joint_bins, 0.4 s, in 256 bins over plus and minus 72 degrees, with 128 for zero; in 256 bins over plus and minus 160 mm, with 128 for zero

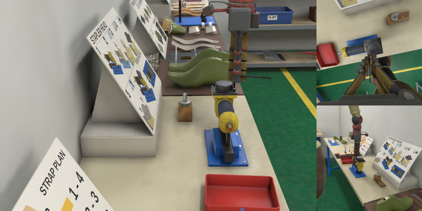R joints -15 12 42 105 1 20 -157, 465 115 997, 1 1 -100, -16 -99 -1, 3. Torso joints 398. Base. Camera 583 1171 1355, 8 -92 -39, -100 -7 -3

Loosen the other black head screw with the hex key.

127 129 128 127 127 129 220 0 128 128 128 128
